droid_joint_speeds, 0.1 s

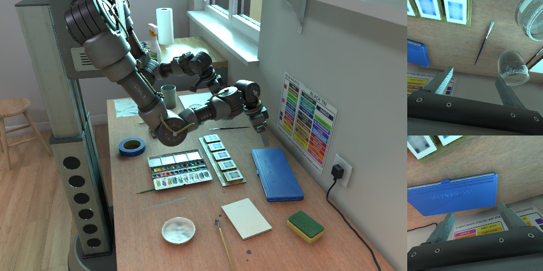R joints 24 2 -18 85 -9 -88 29, 612 -166 130, 36 -3 -93, 5 100 -2, 90. L joints 17 7 -34 108 -22 -96 57, 513 101 165, 47 4 -88, -2 100 3, 90. Torso joints 854. Base. Camera 205 -1149 786, 15 83 -53, 98 -18 0

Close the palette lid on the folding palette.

[-0.06, -0.02, -0.27, 0.38, 0.05, -0.18, 0.12, 0.18, -0.08, -0.18, 0.25, 0.05, 0.02, -0.09, -0.29, 0.18, 0.000, 0.000, 0.000, 0.00]
